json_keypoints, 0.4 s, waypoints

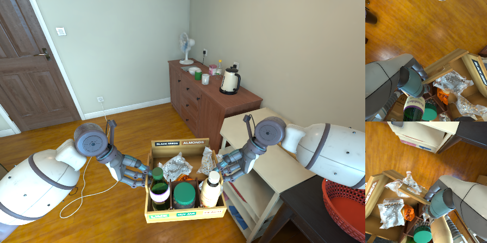R 574 -65 1003, -21 85 -48, 9 -47 -88, 4, tips 20 52 151, 29 75 154, 5 78 154. L 519 197 1006, 19 -86 -47, 11 -46 88, 6, tips 20 -49 152, 28 -74 153, 4 -76 153. Base. Head 8 36. Camera 147 13 1541, 80 11 -59, 14 -99 0
{"right": {"points": [598.7, -167.1, 1060.1, 572.7, -59.0, 1013.4, 574.8, -70.1, 992.6], "thumb": [20.1, 52.5, 151.1], "index": [29.1, 75.2, 153.9], "middle": [4.9, 77.9, 153.9]}, "left": {"points": [496.3, 300.3, 1063.1, 520.0, 191.0, 1017.7, 517.2, 202.9, 995.1], "thumb": [20.0, -48.8, 151.9], "index": [28.3, -73.9, 153.2], "middle": [4.3, -76.1, 153.4]}, "base": [0.0, 0.0, 0.000], "head": [0.141, 0.627]}

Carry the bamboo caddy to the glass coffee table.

{"right": {"points": [599.5, -172.2, 1065.6, 574.0, -64.6, 1018.0, 575.6, -73.8, 1000.4], "thumb": [26.0, 77.6, 140.0], "index": [29.0, 54.5, 145.3], "middle": [5.5, 64.9, 148.8]}, "left": {"points": [494.1, 303.6, 1068.6, 518.0, 195.5, 1021.3, 515.8, 204.7, 1003.4], "thumb": [23.4, -71.9, 142.9], "index": [29.0, -52.7, 144.0], "middle": [5.6, -63.1, 147.5]}, "base": [1.7, 0.9, 0.015]}
